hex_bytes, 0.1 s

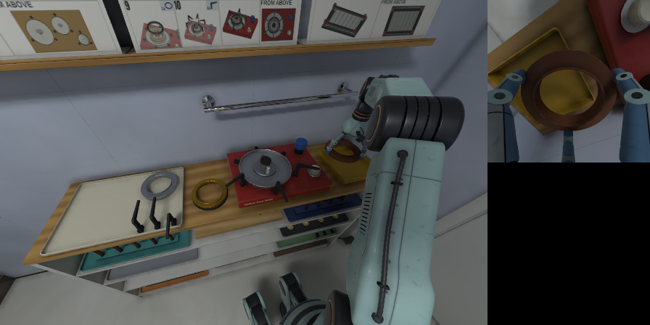R 435 474 561, -1 100 -1, -70 0 72, 137, tips 0 -77 147, 67 38 147, -65 37 147. Base. Head -23 45. Camera 584, 0 71 71, 100 0 0

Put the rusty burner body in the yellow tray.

72777589B800800800247800800800800800800800800800800800800800800
